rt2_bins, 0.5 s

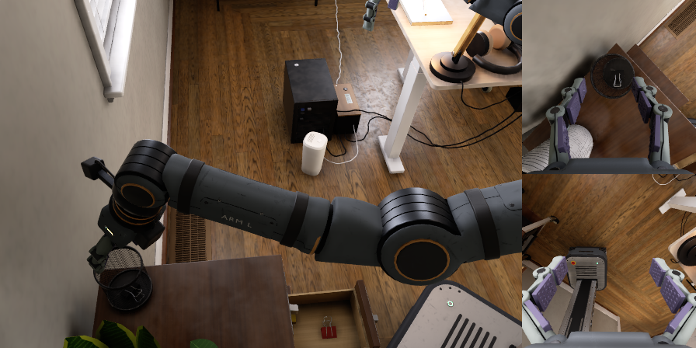R 642 -216 1015, 0 0 -100, 0 -100 0, 106. L 651 587 987, 35 20 -91, 4 -98 -20, 64. Camera 251 721 1614, 40 -49 -78, -77 -63 0

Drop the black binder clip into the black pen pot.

0 128 128 128 128 128 128 0 89 105 154 128 128 129 59
